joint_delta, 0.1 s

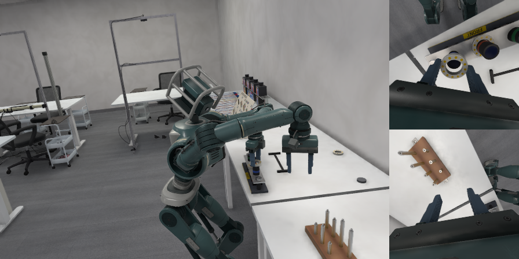R joints 140 41 -129 74 -55 97 115, 499 -315 267, 1 1 -100, -100 3 -1, 55. L joints 99 18 -80 116 -76 98 -98, 312 11 133, -1 1 -100, 31 95 0, 55. Torso joints 320. Base. Camera 460 -1242 747, -32 89 -32, 95 30 -11

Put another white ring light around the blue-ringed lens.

L495501495503493496501490 B500500500
